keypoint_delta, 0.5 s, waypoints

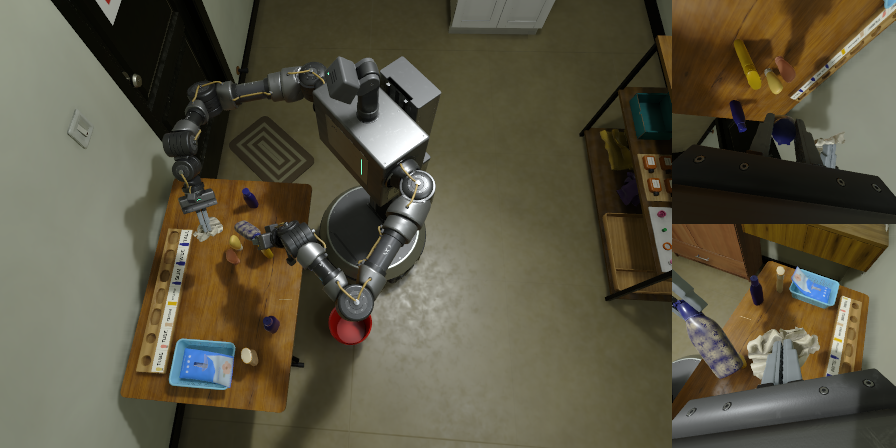R -505 1324 524, 14 70 -70, -87 -24 -42, 2. L -330 1362 489, -65 73 21, -73 -52 -44, 28. Base. Camera 2344, -5 93 37, 100 5 0

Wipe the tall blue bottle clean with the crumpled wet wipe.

R584510502502485486507493496 L507504505499496497478488482 B500500500
